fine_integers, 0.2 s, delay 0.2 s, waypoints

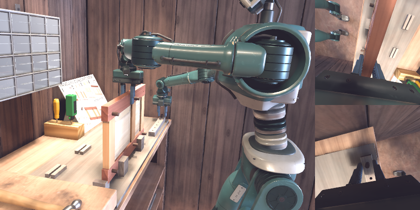R 450 -654 824, -1 -21 -98, -100 2 1, 30. L 495 -73 1035, 0 0 -100, 100 -1 0, 24. Base. Camera 191 906 1279, 18 -95 -24, -98 -20 5
44996,-65412,82357,20877,-21232,2175,3000,49534,-7347,103498,22358,22029,-13,2391,0,0,0

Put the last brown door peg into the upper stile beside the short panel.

45064,-65410,82342,20875,-21233,2178,0,49582,-7386,103517,22392,22100,-15,27,32,0,7
